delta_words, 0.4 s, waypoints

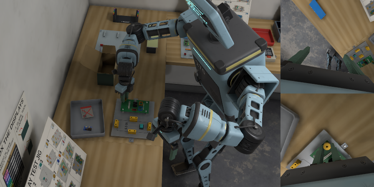R -19 1381 1329, 0 100 -1, 57 0 82, 23. L 144 1124 831, 0 100 0, -53 0 85, 110. Base. Camera 1430, 3 71 70, 100 -5 0

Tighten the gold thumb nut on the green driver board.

R right 0 cw 7 close 22 L right 0 B500500500
